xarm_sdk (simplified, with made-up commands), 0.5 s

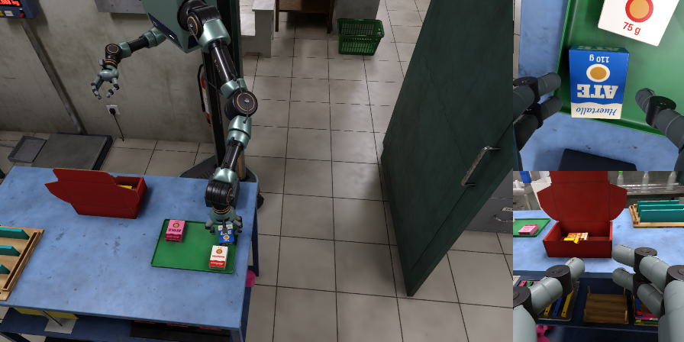R 421 -105 235, 61 76 -21, 78 -63 0, 24, tips 0 -21 146, 12 20 147, -12 20 147. L 355 683 52, 0 -1 -100, 85 -52 0, 66, tips 0 42 145, 12 -41 147, -12 -41 146. Base. Camera 696 1332 1248, -39 -51 -77, -78 62 -2
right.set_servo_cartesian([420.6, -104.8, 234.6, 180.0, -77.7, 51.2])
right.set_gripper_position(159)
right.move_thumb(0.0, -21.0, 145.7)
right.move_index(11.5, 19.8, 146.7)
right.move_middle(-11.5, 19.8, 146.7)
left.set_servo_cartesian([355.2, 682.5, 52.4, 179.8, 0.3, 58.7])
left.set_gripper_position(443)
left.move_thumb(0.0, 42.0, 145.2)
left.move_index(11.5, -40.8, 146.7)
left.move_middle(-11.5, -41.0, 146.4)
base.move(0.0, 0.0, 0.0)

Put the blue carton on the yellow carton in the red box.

right.set_servo_cartesian([420.3, -104.7, 234.6, 180.0, -77.7, 51.3])
right.move_thumb(0.0, -20.9, 145.8)
right.move_index(11.5, 20.5, 146.8)
right.move_middle(-11.5, 20.5, 146.8)
left.set_servo_cartesian([354.4, 682.2, 32.8, 179.9, 0.2, 58.7])
left.set_gripper_position(253)
left.move_thumb(0.0, 32.3, 145.2)
left.move_index(11.5, -31.2, 146.7)
left.move_middle(-11.5, -31.4, 146.4)
base.move(-0.1, 0.2, 0.0)
